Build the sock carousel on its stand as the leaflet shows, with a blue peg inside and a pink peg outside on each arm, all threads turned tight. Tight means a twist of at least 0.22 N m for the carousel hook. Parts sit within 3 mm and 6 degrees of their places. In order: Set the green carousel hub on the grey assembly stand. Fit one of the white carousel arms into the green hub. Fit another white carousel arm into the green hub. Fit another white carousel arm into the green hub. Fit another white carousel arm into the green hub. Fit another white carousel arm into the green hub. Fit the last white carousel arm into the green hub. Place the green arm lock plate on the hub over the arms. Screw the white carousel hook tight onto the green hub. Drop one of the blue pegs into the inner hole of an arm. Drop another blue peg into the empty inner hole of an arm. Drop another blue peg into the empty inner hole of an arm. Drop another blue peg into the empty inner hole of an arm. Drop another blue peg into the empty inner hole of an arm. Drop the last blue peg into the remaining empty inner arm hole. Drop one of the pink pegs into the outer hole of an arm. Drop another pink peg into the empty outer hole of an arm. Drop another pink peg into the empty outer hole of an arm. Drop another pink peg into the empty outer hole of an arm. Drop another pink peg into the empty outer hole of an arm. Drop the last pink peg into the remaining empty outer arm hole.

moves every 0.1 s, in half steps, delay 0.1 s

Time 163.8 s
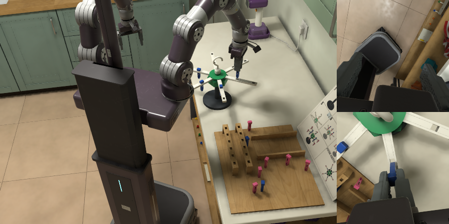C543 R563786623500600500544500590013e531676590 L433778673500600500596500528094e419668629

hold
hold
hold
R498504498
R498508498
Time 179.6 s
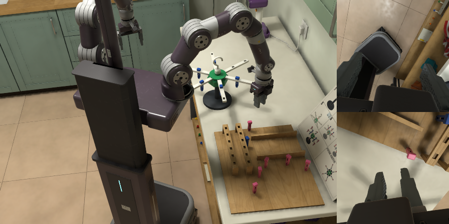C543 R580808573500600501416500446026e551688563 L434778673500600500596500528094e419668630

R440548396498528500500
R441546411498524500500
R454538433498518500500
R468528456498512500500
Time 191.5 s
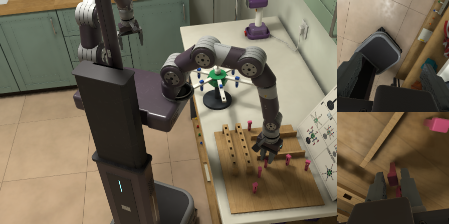C543 R582829517500600500578500438026e558706526 L433778673500600500596500528094e419668630

hold
hold
hold
hold
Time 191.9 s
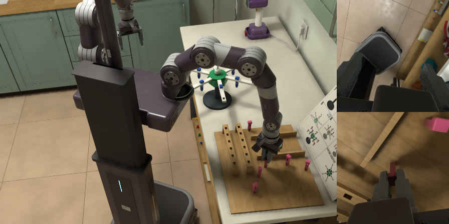C543 R582829517500600500578500438013e558706526 L434778672500600500596500528094e419668630

hold
R498480502
R494458508500498500500
R485436525500494500500
R471422546500486500500
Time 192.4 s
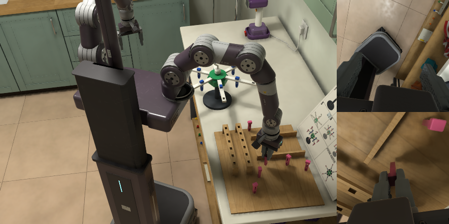C543 R580819521501600499580499440013e555699528 L434778672500600500596500528094e419668630

R460422572500478500500
R449430589500474502500
R444438599502472502500
R444442601502470502500
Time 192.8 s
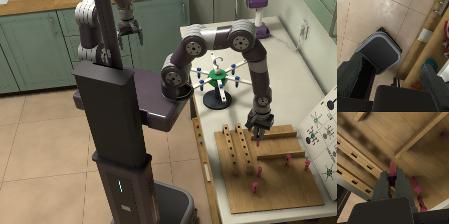C543 R571807537501600499589498454013e548683541 L433778673500600500596500528094e419668630

R442442601502468502500
R442442601502468502500
R442442601502470502500
R442442601504470502500
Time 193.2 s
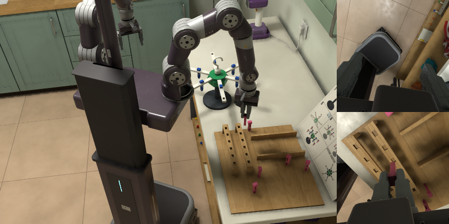C543 R560795558501600498597498474013e536671556 L434778673500600500596500528094e419668630

R442440601504470502500
R444444599502470502500
R447462595502470502500
R451482587504474502500
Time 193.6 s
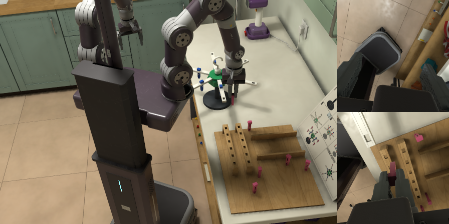C543 R548784579501600498600498496013e522663566 L433778673500600500596500528094e419668630

R464504564504480502500
R478516539504488502500
R489514517502494502500
hold
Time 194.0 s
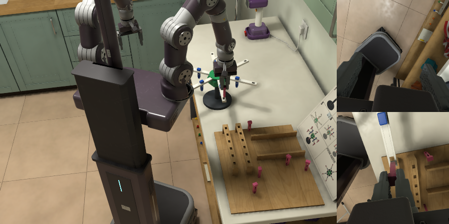C543 R543786589500600500600500506013e520664572 L433778673500600500596500528094e419668630

hold
hold
hold
hold
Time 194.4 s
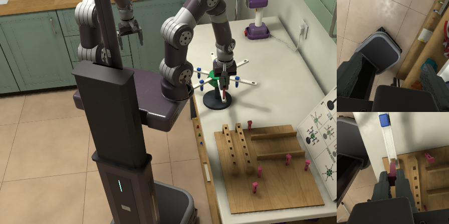C543 R543786589500600500600500506013e521664572 L433778673500600500596500528094e419668630

R500504500
R500510500
R498516498
R498520498
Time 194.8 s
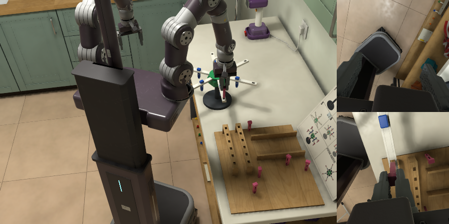C543 R543788589500600500600500506013e522666573 L433778673500600500596500528094e419668630

R498528498
R498536498
R500540498
R500540500
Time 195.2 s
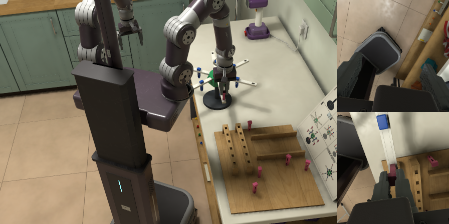C543 R543796589500600500600500506013e527671577 L433778673500600500596500528094e419668630

R498530498
R498518498
R498508498
hold
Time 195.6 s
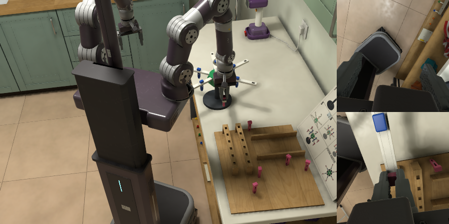C543 R543801589500600500600500506013e530675579 L433778673500600500596500528094e419668630

hold
R498498500500498500513
hold
R498496498500500500500
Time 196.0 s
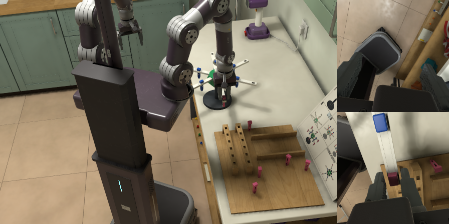C543 R543801589500600500600500507026e530675579 L433778673500600500596500528094e419668630

R500478496
R507460490
R528458464500492500500
R556468435500486500500
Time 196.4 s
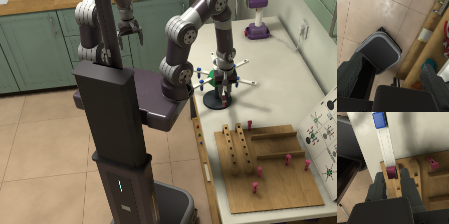C543 R546794586500600500600500509026e528670574 L433778673500600500596500528094e419668630

R575496414500482500500
R584522405500480500500
R584536403498480500500
R584540403498480498500
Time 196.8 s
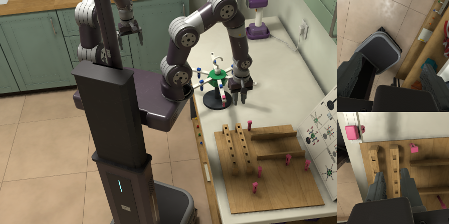C543 R563797568499600501598500522026e539674561 L434778673500600500596500528094e419668630

R584540403498480498500
R582540402498482498500
R584540403498482498500
R584540403498480498500
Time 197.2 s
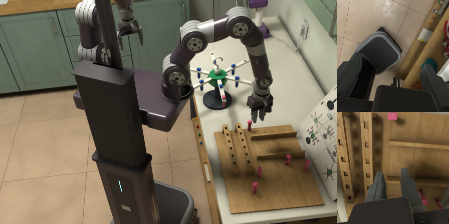C543 R580806548499600501594500535026e551685548 L434778673500600500596500528094e419668630

R584540403496480498500
R582542404496480496500
R575544412498482496500
R567544422498484498500
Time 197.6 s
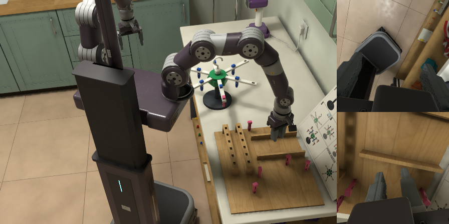C543 R598815528499600501588500548026e560699536 L434778672500600500596500528094e419668630

R547540443498488498500
R530532464498492498500
R513516483
R502504494
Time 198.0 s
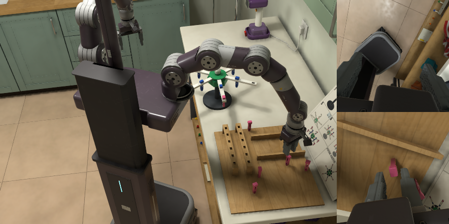C543 R605822520499600500585501553026e563709531 L434778672500600500596500528094e419668630

hold
hold
R498516500500504498500
R498532500500506498500
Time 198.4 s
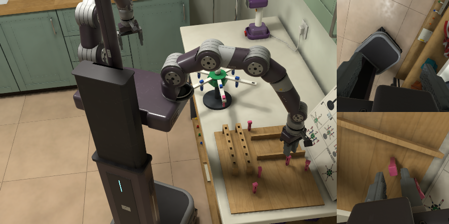C543 R605824520500600500585500552026e563710531 L433778673500600500596500528094e419668630

R498536500
R498526500
R498514500500500500500
hold
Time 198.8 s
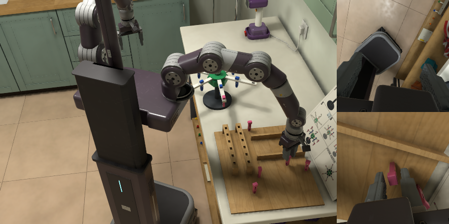C543 R605829520500600500586500551026e564715531 L434778673500600500596500528094e419668630

hold
R496498500500500500474
hold
hold
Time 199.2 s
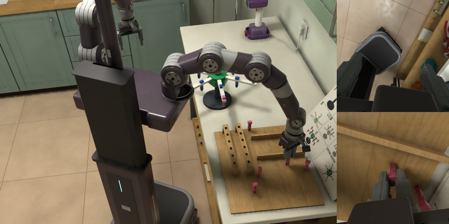C543 R605829520500600500586500551013e564716531 L434778673500600500596500528094e419668630

hold
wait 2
R498480500
R498458506
R492432528500496500500
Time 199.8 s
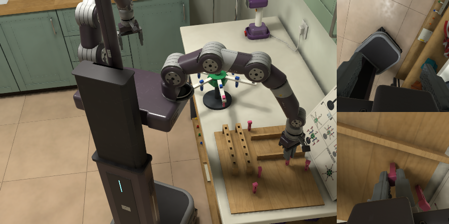C543 R605827520500600500586500551013e564712531 L434778672500600500596500528094e419668630

R483420551500490500500
R475424581500484500500
R470438602502482502500
R467446614502480502500
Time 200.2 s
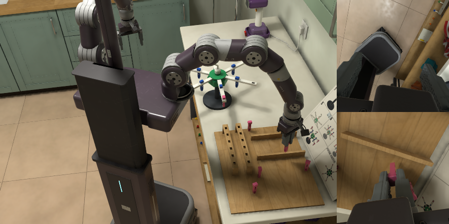C543 R602812533501600499582499558013e559696541 L433778672500600500596500528094e419668630

R467450616502480502500
R467450616502478502500
R467450616502478502500
R467450618502480500500
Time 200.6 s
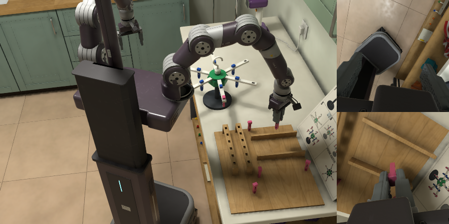C543 R596801557501600499572500569013e553686556 L434778673500600500596500528094e419668630

R467452618502480500500
R467452616502478502500
R467450616502478502500
R467450616502480500500
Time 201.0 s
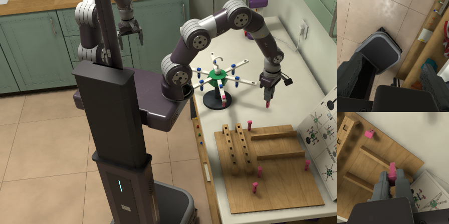C543 R589792582501600499561500579013e545679570 L434778673500600500596500528094e419668630

R467454616502480500500
R470468612502480502500
R472486601502482502500
R480504575502486500500
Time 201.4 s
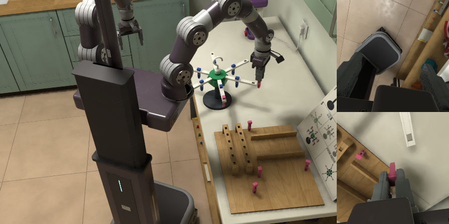C543 R583784605500600499549500587013e540678581 L433778673500600500596500528094e419668630

R487516545502492500500
R493514520502496500500
hold
hold
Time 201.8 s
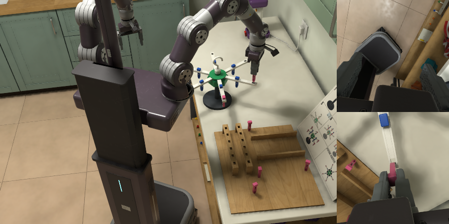C543 R581787614500600500544500590013e540680585 L434778673500600500596500528094e419668630

hold
R500502500502500500500
R500506500504500502500
R498512498
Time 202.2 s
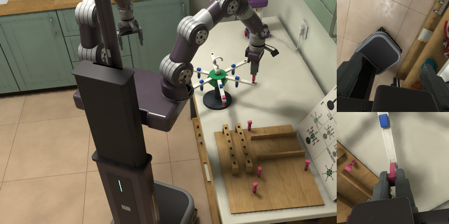C543 R581787614500600501544499590013e540681585 L433778673500600500596500528094e419668630

R498518498
R498528498
R496536498
R498540500
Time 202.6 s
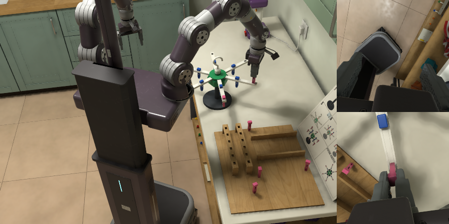C543 R581792614499600502544499590013e542684586 L433778673500600500596500528094e419668630

R498540500
R500530500
R498520498
R498508498
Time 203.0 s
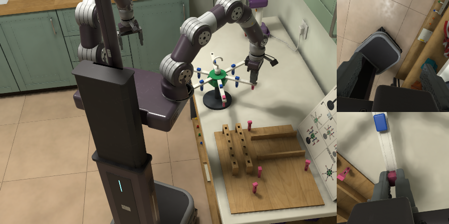C543 R581800614499600502544499590013e545689587 L434778673500600500596500528094e419668630

hold
hold
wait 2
R498498498500500500513
hold
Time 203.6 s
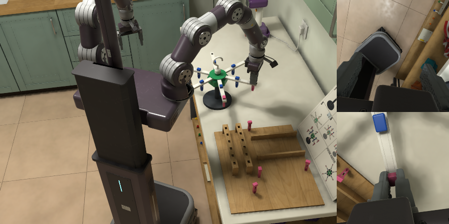C543 R581801614499600502544499590013e545689588 L433778673500600500596500528094e419668630

hold
hold
R498486498
R498466498
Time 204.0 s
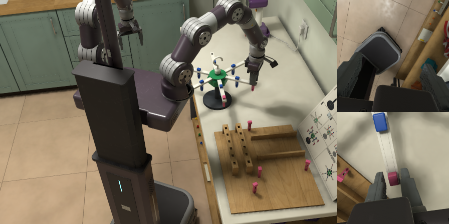C543 R581800614499600502544499590026e544688587 L434778673500600500596500528094e419668630

R496456472500508500500
R492460427500520500500
R488480391500530500500
R489504373498536500500
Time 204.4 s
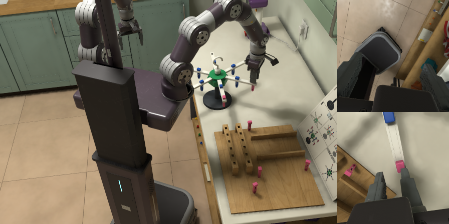C543 R580793601500600502555498583026e542680579 L433778673500600500596500528094e419668630

R489524367498538500500
R489532367498538500500
R487534369498536500500
R485534369496536500500
